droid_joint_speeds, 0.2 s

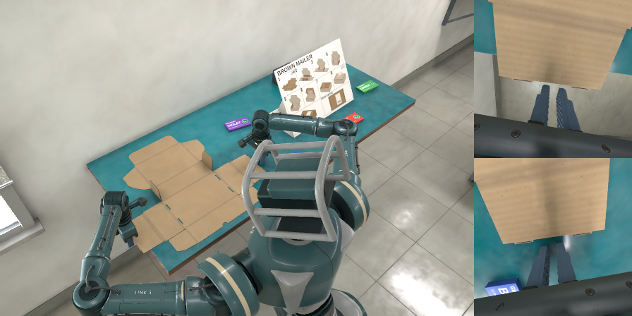R joints 90 55 -90 96 90 -92 -53, 479 -294 13, -3 -3 -100, 100 7 -3, 12. L joints 89 57 -89 97 90 -92 -53, 473 303 11, -3 2 -100, -100 6 3, 12. Torso joints 247. Base. Camera -300 463 1128, 54 -44 -71, -63 -78 0

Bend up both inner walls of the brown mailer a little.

[0.04, -0.05, -0.07, 0.04, 0.01, 0.04, 0.09, 0.89, -0.01, -0.05, 0.00, 0.05, -0.03, 0.03, 0.10, 0.89, 0.006, 0.000, 0.000, 0.00]
